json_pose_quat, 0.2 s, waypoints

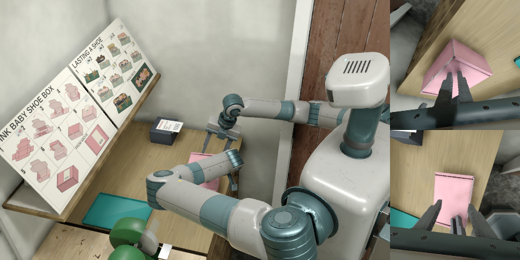R 649 -216 1036, 26 15 -95, -84 -46 -30, 69. L 617 -146 967, 55 -16 -82, 28 96 0, 13. Base. Camera -138 740 2159, 53 -57 -63, -75 -66 -4
{"right": {"position": [0.649, -0.216, 1.036], "rotation": [0.131, -0.850, 0.504, -0.076], "gripper": 0.069}, "left": {"position": [0.617, -0.146, 0.967], "rotation": [0.298, 0.136, 0.944, -0.041], "gripper": 0.013}, "base": [0.000, 0.000, 0.000]}

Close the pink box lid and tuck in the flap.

{"right": {"position": [0.705, -0.238, 1.036], "rotation": [0.184, -0.824, 0.518, -0.138], "gripper": 0.036}, "left": {"position": [0.625, -0.149, 1.009], "rotation": [0.294, 0.136, 0.945, -0.041], "gripper": 0.006}}
